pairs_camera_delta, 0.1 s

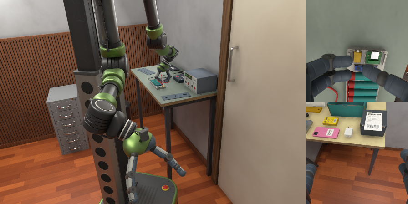R 13 207 562, 45 84 -32, -85 28 -46, 126, tips 0 -75 146, 12 74 147, -12 74 147. L 79 -151 1690, 2 91 42, -95 15 -27, 13, tips 0 15 129, 12 -15 131, -12 -14 131. Base. Camera 648, -6 -90 -43

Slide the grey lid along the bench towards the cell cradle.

R: position x=+0 y=+0 z=+0 rotation rx=+0.1 ry=+0.0 rz=+0.0 | L: position x=-1 y=-11 z=-5 grip=-1 thumb thumb_x=+0 thumb_y=+0 thumb_z=+0 index index_x=+0 index_y=-1 index_z=+0 middle middle_x=+0 middle_y=-1 middle_z=+0 | base forward=+0 left=+0 turn_left=+0.0
